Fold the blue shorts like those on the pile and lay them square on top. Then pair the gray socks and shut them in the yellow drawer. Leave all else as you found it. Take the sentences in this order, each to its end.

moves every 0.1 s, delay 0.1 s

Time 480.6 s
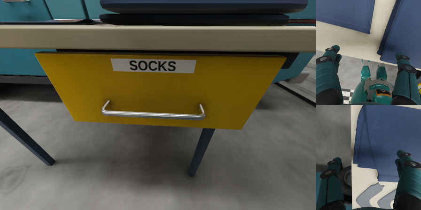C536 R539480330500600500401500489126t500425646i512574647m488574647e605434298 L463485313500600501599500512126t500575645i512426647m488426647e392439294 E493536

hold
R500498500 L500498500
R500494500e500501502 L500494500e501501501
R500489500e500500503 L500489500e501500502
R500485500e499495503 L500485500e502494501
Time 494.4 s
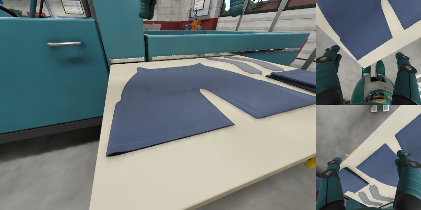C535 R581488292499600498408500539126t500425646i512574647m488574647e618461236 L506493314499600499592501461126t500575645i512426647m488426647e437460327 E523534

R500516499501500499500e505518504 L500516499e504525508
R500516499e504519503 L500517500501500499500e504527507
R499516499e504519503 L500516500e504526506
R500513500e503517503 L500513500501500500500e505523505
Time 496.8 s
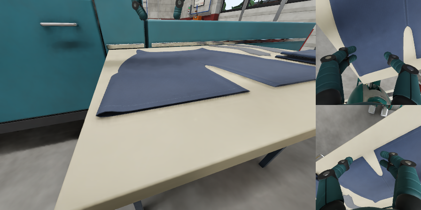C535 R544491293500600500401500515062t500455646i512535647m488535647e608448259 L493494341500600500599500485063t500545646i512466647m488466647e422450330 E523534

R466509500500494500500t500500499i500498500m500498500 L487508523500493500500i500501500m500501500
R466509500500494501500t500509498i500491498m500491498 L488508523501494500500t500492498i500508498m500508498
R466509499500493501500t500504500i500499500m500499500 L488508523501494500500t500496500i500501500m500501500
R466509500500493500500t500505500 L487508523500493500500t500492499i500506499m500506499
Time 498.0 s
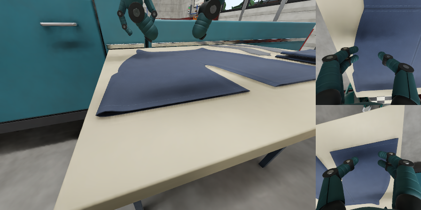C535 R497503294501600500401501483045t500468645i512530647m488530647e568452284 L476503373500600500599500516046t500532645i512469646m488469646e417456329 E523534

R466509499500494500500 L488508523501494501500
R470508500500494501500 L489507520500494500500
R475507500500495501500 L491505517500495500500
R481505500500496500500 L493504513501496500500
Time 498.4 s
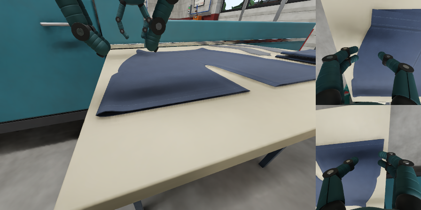C535 R484506293501600500403500475045t500468645i512530647m488530647e557454286 L472506381500600500597500525046t500532645i512469646m488469646e419457330 E523534

R487503500 L495502509
R493501500501499500500 L497501504500499500500
hold
hold
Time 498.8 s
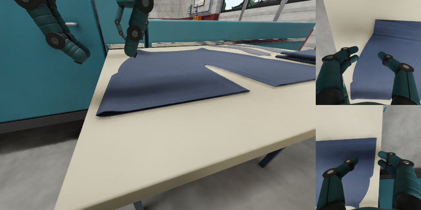C535 R478508294501600500404501471045t500468645i512530647m488530647e551454287 L469507385500600500596500529046t500532645i512469646m488469646e420457330 E523534

hold
hold
R500503500 L502504500
R499507500500500501500 L504507501
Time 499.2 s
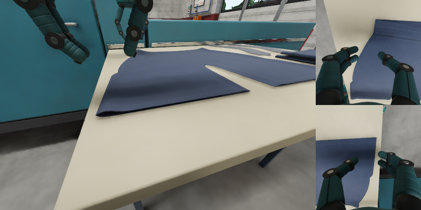C535 R478508294501600500404501471045t500468645i512530647m488530647e551454287 L470507385500600500596500529046t500532645i512469646m488469646e420457330 E523534

R498511499 L505511501
R498514499 L505514502
R498516499499500500500e500505500 L504516501
R498516500e501506500 L503516501
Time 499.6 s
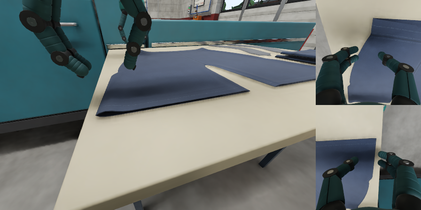C535 R477513293500600500404500471045t500468645i512530647m488530647e551457287 L472513386500600500596500529046t500532645i512469646m488469646e422460331 E523534

R499515500 L502516500
R500515500 L501516500
R500514500 L500514500
R500513500 L499513500
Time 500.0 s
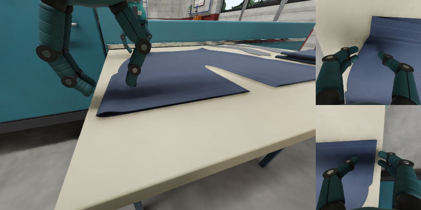C535 R476521293500600500404500471045t500468645i512530647m488530647e551461287 L472521386500600500596500529046t500532645i512469646m488469646e423464331 E523534

R500509500 L500509500
R500506500 L500506500
R500504500 L500503500
hold
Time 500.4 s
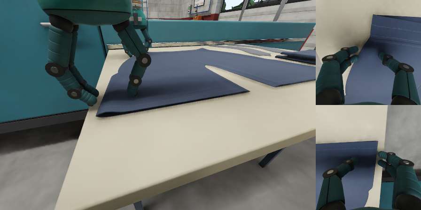C535 R476524293500600500404500471045t500468645i512530647m488530647e551463287 L472523386500600500596500529046t500532645i512469646m488469646e422465331 E523534

L500501500
Lt500501501
hold
R500501500
R500502500 L500502500
R500503500 L500503500
R500503500 L500504500
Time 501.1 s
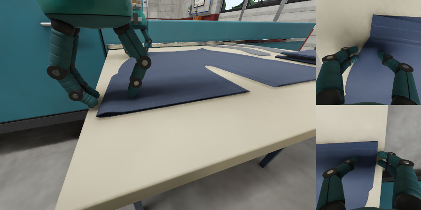C535 R476524293500600500404500471045t500468645i512530647m488530647e551464287 L472523386500600500596500529046t500532646i512469646m488469646e422465331 E523534

R500503501
R500503501 L500505500
Lt500502500
Rt500500501
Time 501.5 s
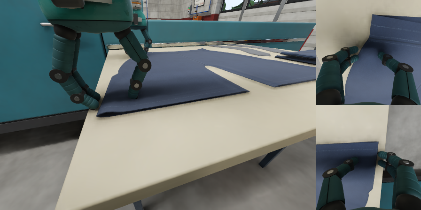C535 R476525293500600500404500471045t500468645i512530647m488530647e551464287 L473524386501600501596499529045t500531645i512469646m488469646e422465331 E523534

hold
R500502500500500501500 Lt500503501
Li500500501m500500501
hold
Rt500504500i500496500m500496500 Lt500498501i500503501m500503501
R501503501t500505500i500495500m500495500 L501505500t500496500i500505500m500505500
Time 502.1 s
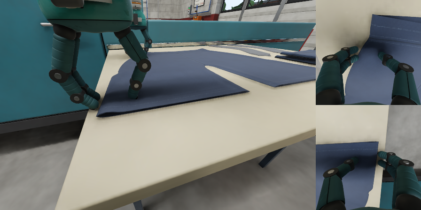C535 R476525293500600500404500471045t500468646i512530647m488530647e551464287 L473524386501600500596499529045t500531645i512469647m488469647e422465331 E523534

R503503501t500505500i500495500m500495500 L502505501t500495500i500505500m500505500
R503503501t500505500i500495500m500495500 L503505501t500495500i500506500m500506500
R503503501t500505500i500495500m500495500 L503505501t500495500i500505500m500505500
R503503501t500505500i500495500m500495500 L502505501t500496500i500505500m500505500
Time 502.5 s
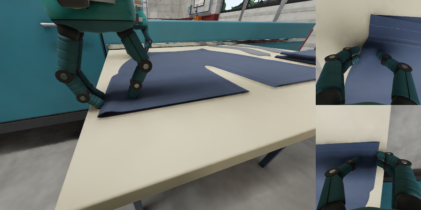C535 R477525294500600500404500471036t500472645i512525647m488525646e551464287 L473523386500600500596499529037t500527645i512474647m488473647e423465331 E523534

R503503501t500505500i500495500m500495500 L502505501t500496500i500505500m500505500
R503503501t500504500i500495500m500495500 L503505501t500496500i500505500m500505500
R503503501t500504500i500495500m500495500 L503505501t500496501i500505500m500505500
R503503501t500504500i500495500m500495500 L503505501t500496501i500505500m500505500
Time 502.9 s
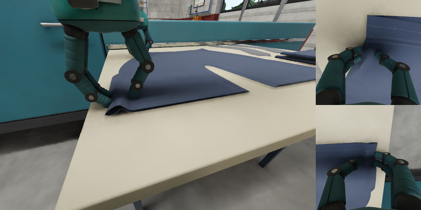C535 R479525294500600500404500472025t500477645i512520647m488520647e553464287 L475524387500600500596500529027t500523645i512479647m488478647e425465332 E523534

R503502501t500504501i500495500m500495500 L503505501t500496501i500505500m500505500
R503502501t500503501i500495500m500495500 L502505501t500496501i500505500m500506500
R503503501t500504501i500495500m500495500 L502505501t500496501i500505500m500506500
R503503501t500504500i500495500m500495500 L502505501t500496500i500505500m500506500
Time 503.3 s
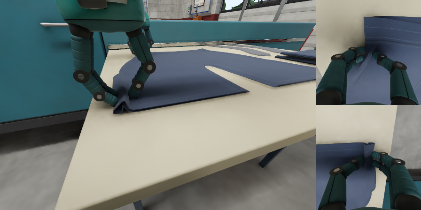C535 R480525294500600500404500471015t500482645i512514647m488514647e554464287 L476523387501600500596499529016t500517645i512485647m488483647e426465332 E523534

R503503501t500504500i500495500m500494500 L502505501t500495500i500505500m500506500
R502503501t500504500i500495500m500494500 L501505500i500506500m500506500
Rt500504501i500494500m500494500 Lt500496501i500506500m500506500
Rt500504500i500493499m500493499 Lt500501500i500506499m500506499
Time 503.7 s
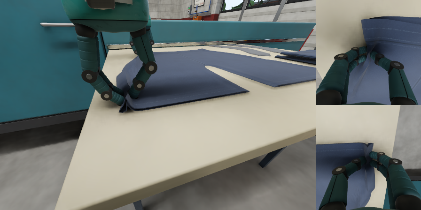C535 R481525295499600500404500471005t500487645i512509647m488509647e555464287 L477523388501600500596499529005t500512645i512491647m488489647e427465332 E523534

Rt500499500i500493499m500492499 Li500507499m500507499
Ri500492499m500492499 Li500507499m500507499
Rt500512495i500489495m500490495 Li500507499m500507499
Rt500525488i500482490m500483490 Lm500507499
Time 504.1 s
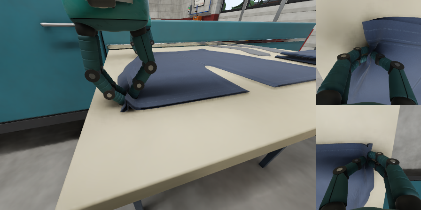C535 R481525295499600500404499471001t500486646i512506648m488503648e556464287 L477523387500600500596500529003t500514645i512495648m488493648e427465332 E523534

Rt500533481i500475484m500477485 Lt500495498i500506497m500506497
Ri500476485m500478486 Lt500483493i500515493m500514493
Lt500473485i500523487m500522487
Lt500470482i500525485m500524486
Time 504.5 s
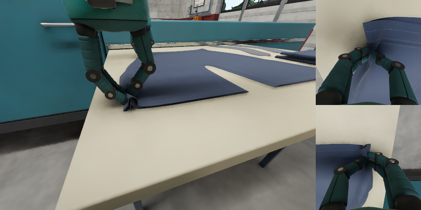C535 R481525295499600500404499471000t500490645i512505647m488502646e556464287 L477523387500600500596500529000t500513645i512496647m488495647e427465332 E523534

hold
R501503500 Lt500471483
R502498500 L500502500
R503491501 L500499501
R505483501i500477486 L501494501
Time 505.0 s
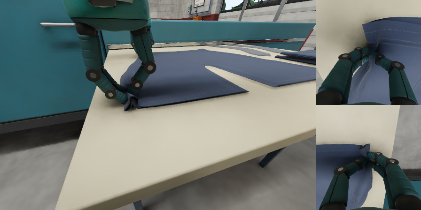C535 R481524295499600500404499471000t500490644i512504647m488503646e556464287 L477523387500600500596500529000t500513645i512496647m488496646e427465332 E523534

R508475502 L502489500
R510472502 L502487500
R511473503 L502487501
R512474504e509484498 L502487502
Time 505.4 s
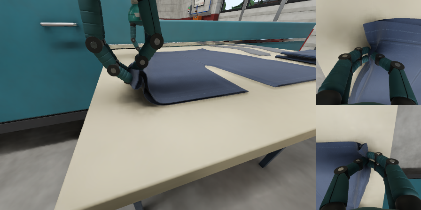C535 R485513296499600500404499472000t500491644i512504647m488503646e560457286 L478519387500600500596500529000t500513645i512496647m488496646e428463332 E523534

R512475504e511483497 L503488501
R514476504 L503488501
R515476505 L504487501
R517479505 L504490501
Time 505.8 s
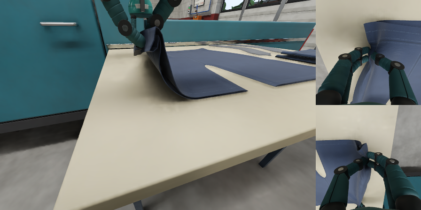C535 R491502298499600500404499471000t500491644i512504647m488503646e565451285 L479513388500600500596500529000t500513645i512496647m488496646e430460332 E523534

R519479506 L504490502
R520479506 L505489502
R521480506 L505489501
R521483506 L505490501
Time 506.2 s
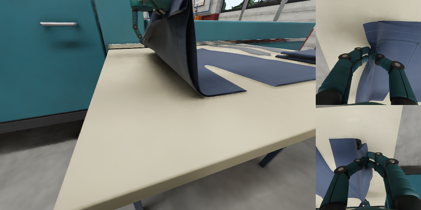C535 R498493300499600500404499471000t500491644i512504647m488503646e570447283 L481509388500600500596500529000t500513645i512496647m488496646e433459332 E523534

R519485506 L505492502
R515489505e511491495 L504494502
R511492504e508489494 L502496501
R506496502e505492496 L502497500
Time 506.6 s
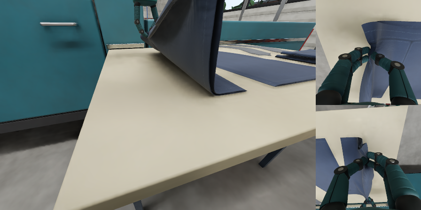C535 R507486302499600500404499472000t500491644i512504647m488503646e577443280 L483505389500600500596500529000t500513645i512496647m488496646e436457333 E523534

L501499500
hold
hold
hold
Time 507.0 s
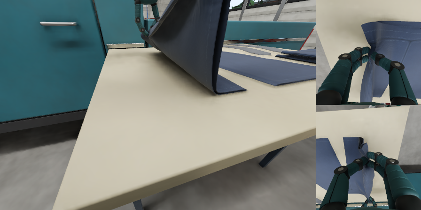C535 R508486303499600500404499471000t500491644i512504647m488503646e578442279 L484504389500600500596500529000t500513645i512496647m488496646e436456333 E523534

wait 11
B500499500
B503497500
B507492500
B511487500
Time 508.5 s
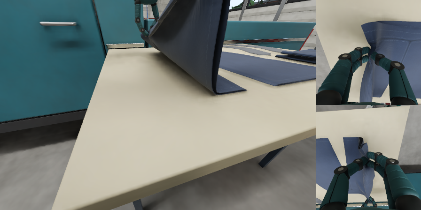C535 R508486303499600500404499472000t500491644i512504647m488503646e579442280 L484504389500600500596500529000t500513645i512496647m488496646e437457333 E523534

B515482500
B519477500
B522473500
B525470500
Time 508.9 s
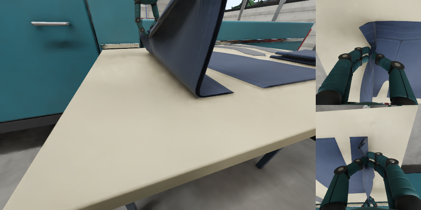C535 R508486303499600500404499472000t500491644i512504647m488503646e580442280 L484504389500600500596500529000t500513645i512496647m488496646e438457333 E523534

B527468500
B529466500
B530465499
B531464499
